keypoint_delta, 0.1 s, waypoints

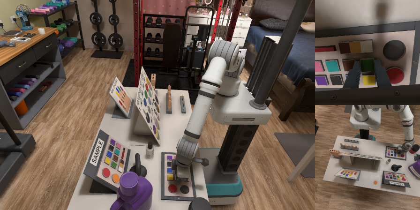R 140 780 519, -2 99 10, -3 10 -99, 26. Camera 1607, 3 59 81, 100 -5 0

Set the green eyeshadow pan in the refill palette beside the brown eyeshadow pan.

R502502499502499510501501490
